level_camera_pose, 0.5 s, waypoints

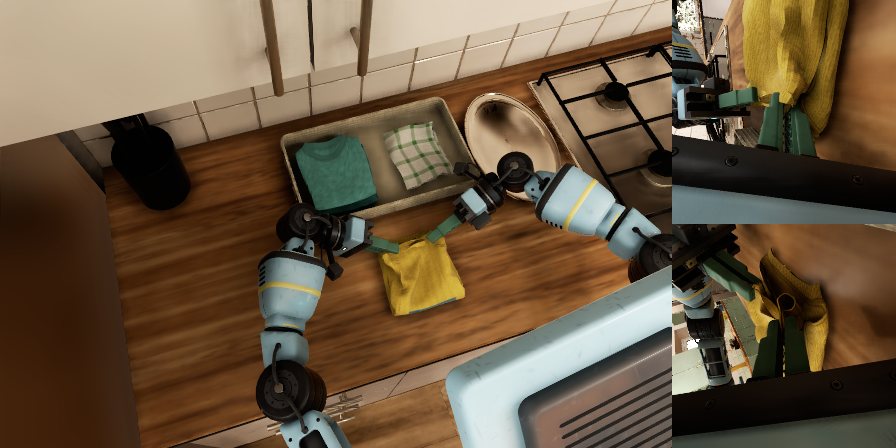R 210 998 435, -75 44 -48, 33 89 30, 4. L 119 998 407, 90 44 -6, -43 90 10, 4. Base. Camera 1944, 0 91 42, 100 -1 0
R553749359425544452533589530004 L530749352590544494457590510004 B500500500

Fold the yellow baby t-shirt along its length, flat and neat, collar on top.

R553750359425544451533589530002 L530750352590544494457590509001 B499500500
